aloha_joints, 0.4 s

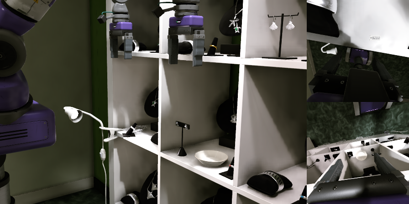R joints 11 26 7 83 -24 71 4, 492 -288 338, 0 0 -100, 0 100 0, 94. L joints -16 35 -1 81 -20 71 23, 509 104 338, 0 0 -100, 0 -100 0, 94. Torso joints 251. Camera -122 -995 391, 57 80 -18, 81 -58 1
[-0.273, 0.603, -0.015, 1.415, -0.349, 1.236, 0.394, 1.00, 0.185, 0.450, 0.125, 1.456, -0.427, 1.241, 0.067, 1.00, 0.251]

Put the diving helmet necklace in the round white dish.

[-0.279, 0.579, -0.017, 1.468, -0.352, 1.211, 0.410, 1.00, 0.225, 0.403, 0.136, 1.522, -0.361, 1.139, 0.085, 0.57, 0.251]
